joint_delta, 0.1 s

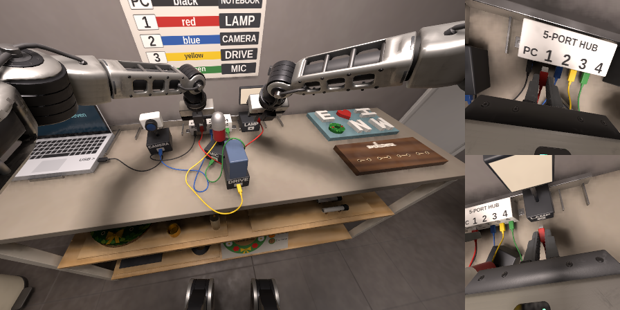R joints 109 24 -120 88 -105 50 65, 603 -94 118, 57 9 -82, 15 -99 0, 11. L joints 98 16 -114 61 -86 65 55, 619 121 61, 28 4 -96, 15 -99 0, 15. Torso joints 348. Base. Head 0 46. Camera 121 0 422, 70 0 -72, 0 -100 0

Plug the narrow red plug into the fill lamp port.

R493499497504488497511489 L493501497505494492506485 B500500500 E499500
